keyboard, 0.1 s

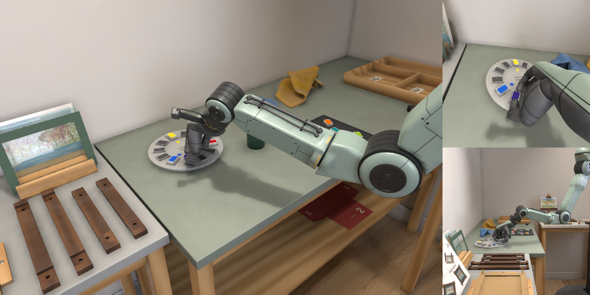R -115 508 764, -34 94 -7, -12 3 99, 12, tips 23 34 129, 24 78 130, 8 52 81, -13 50 72. Base. Camera 530, -2 53 85, 100 5 0

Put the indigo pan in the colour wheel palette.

> f2 x4
